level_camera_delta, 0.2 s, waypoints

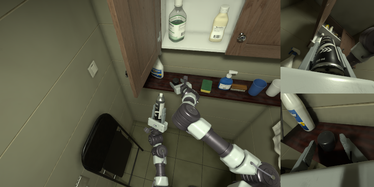R 154 912 757, -26 42 87, 96 0 28, 74. L 13 742 447, 17 -86 48, 79 -18 -59, 49. Camera 2020, -10 80 59, 99 13 0

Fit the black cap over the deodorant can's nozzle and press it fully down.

R495509519500500500500 L500499499500500500491
